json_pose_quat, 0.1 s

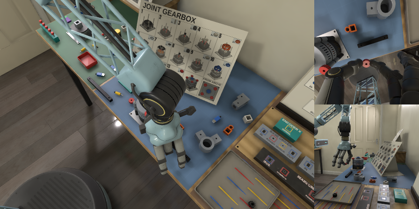R 539 -380 93, -1 0 -100, -56 -83 0, 17, tips 0 -23 175, 30 94 176, 0 18 178, -30 94 176. Camera 331 -525 746, 41 31 -86, 58 -82 -2
{"arm": {"position": [0.539, -0.380, 0.093], "rotation": [0.000, -0.957, 0.292, 0.006], "gripper": 0.017, "thumb": [0.000, -0.023, 0.175], "index": [0.030, 0.094, 0.176], "middle": [0.000, 0.018, 0.178], "ring": [-0.030, 0.094, 0.176]}}

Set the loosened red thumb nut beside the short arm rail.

{"arm": {"position": [0.539, -0.381, 0.052], "rotation": [0.000, -0.949, 0.316, 0.002], "gripper": 0.003, "thumb": [0.000, -0.011, 0.171], "middle": [0.000, 0.000, 0.170]}}
